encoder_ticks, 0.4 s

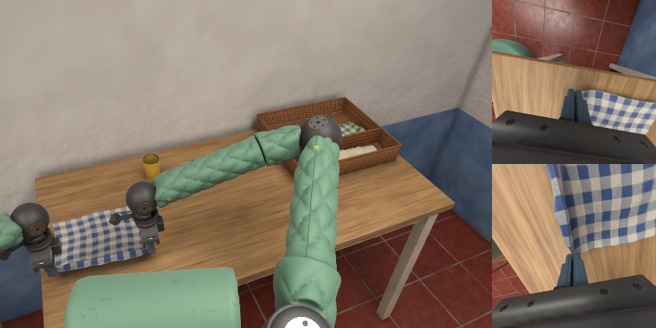R joints 108 43 -114 125 -86 73 -3, 618 -124 53, 0 0 -100, 99 -16 0, 2. L joints 93 46 -97 119 89 -85 -26, 669 148 51, 1 0 -100, 99 -14 1, 2. Torso joints 537. Base. Camera -189 37 1019, 67 -40 -63, -48 -87 4
3282,2537,754,3466,1073,2882,2017,2,3112,2577,949,3399,3062,1080,1751,2,537,0,0,2048

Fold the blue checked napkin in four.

3289,2542,758,3532,1068,2885,2077,5,3118,2607,948,3471,3064,1075,1792,5,535,0,0,2048
